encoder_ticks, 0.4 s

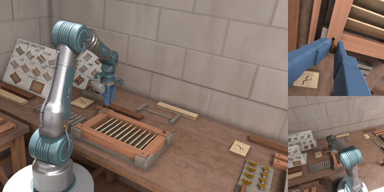R joints 8 14 107 0 59 -78, 501 -67 107, -2 0 -100, -94 34 1, 12. Torso joints 27. Base. Camera -753 -432 761, 90 12 -42, 18 -98 10
2138,2208,3268,2044,2725,1159,12,27,0,0,2048

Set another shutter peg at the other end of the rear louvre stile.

2146,2228,3276,2057,2706,1142,7,27,0,0,2048
